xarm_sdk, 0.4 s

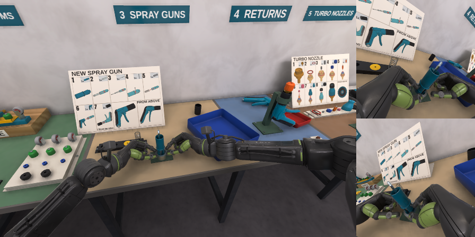R 534 -67 825, 1 88 -48, 100 -1 0, 4, tips 15 33 124, 16 60 125, 6 44 74, -10 40 66, -21 40 59. L 532 -6 824, 1 -89 -45, -100 0 -1, 4, tips 15 -33 124, 15 -61 125, 7 -43 75, -10 -40 66, -21 -39 60. Base. Head -11 35. Camera 108 -18 1283, 80 -16 -58, -20 -98 0
right.set_servo_cartesian([534.5, -67.3, 824.8, 179.4, -61.6, 90.0])
right.set_gripper_position(31)
right.move_thumb(15.4, 33.3, 124.2)
right.move_index(15.7, 60.2, 125.4)
right.move_middle(6.2, 43.6, 74.0)
right.move_ring(-9.8, 40.2, 66.0)
right.move_little(-21.2, 39.6, 59.1)
left.set_servo_cartesian([531.8, -6.0, 823.7, -178.2, -63.3, -91.6])
left.set_gripper_position(33)
left.move_thumb(15.0, -33.4, 124.4)
left.move_index(15.5, -60.7, 125.4)
left.move_middle(6.6, -43.5, 74.8)
left.move_ring(-9.7, -40.4, 66.3)
left.move_little(-21.5, -38.9, 59.7)
base.move(0.0, 0.0, 0.0)
head.move(-11.4, 35.5)

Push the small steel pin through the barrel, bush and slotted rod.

right.set_servo_cartesian([533.9, -64.6, 824.6, 179.5, -61.5, 89.9])
right.set_gripper_position(34)
right.move_thumb(15.5, 34.0, 124.2)
right.move_index(15.6, 60.4, 125.4)
right.move_middle(6.4, 43.7, 73.3)
right.move_ring(-9.8, 40.3, 65.7)
right.move_little(-21.9, 39.6, 58.6)
left.set_servo_cartesian([531.8, -5.9, 823.8, -177.9, -63.3, -91.8])
left.set_gripper_position(37)
left.move_thumb(15.1, -33.4, 124.5)
left.move_index(15.3, -60.6, 125.4)
left.move_middle(6.6, -43.4, 74.8)
left.move_ring(-9.7, -40.4, 66.6)
left.move_little(-21.2, -38.9, 60.2)
base.move(0.0, -0.1, 0.0)
